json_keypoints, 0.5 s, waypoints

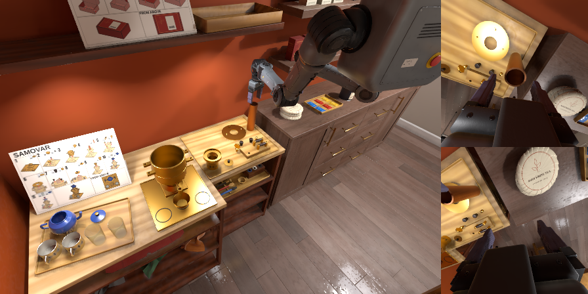R 464 1 1092, 0 0 -100, 0 -100 0, 94. L 559 198 1020, 0 1 -100, 49 -87 -1, 76. Base. Camera -565 763 1732, 71 -22 -67, -28 -96 3
{"right": {"points": [464.4, 1.2, 1212.0, 464.5, 58.1, 1092.0, 464.5, -55.9, 1092.1]}, "left": {"points": [559.1, 197.4, 1140.4, 582.4, 156.2, 1020.2, 535.6, 240.0, 1020.7]}, "base": [0.0, 0.0, 0.000]}

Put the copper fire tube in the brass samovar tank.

{"right": {"points": [463.9, 0.6, 1212.4, 464.0, 57.6, 1092.4, 464.0, -56.4, 1092.4]}, "left": {"points": [559.6, 193.3, 1140.4, 583.2, 151.8, 1020.3, 536.4, 235.6, 1020.5]}, "base": [-0.2, 0.6, 0.000]}
